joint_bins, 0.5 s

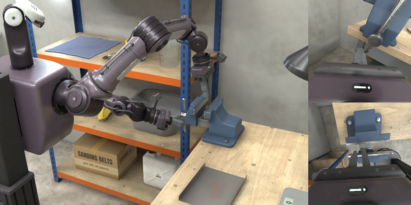R joints -30 143 15 81 -74 37 19, 508 -479 151, 0 -19 -98, -100 0 0, 14. L joints 71 -16 -108 58 6 -9 93, 502 -394 -10, 36 -89 -27, -90 -41 17, 0. Torso joints 664. Camera -819 -977 830, 78 43 -45, 47 -88 -3

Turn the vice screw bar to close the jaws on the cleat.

128 128 128 128 128 128 128 32 126 130 128 136 130 121 125 1 128
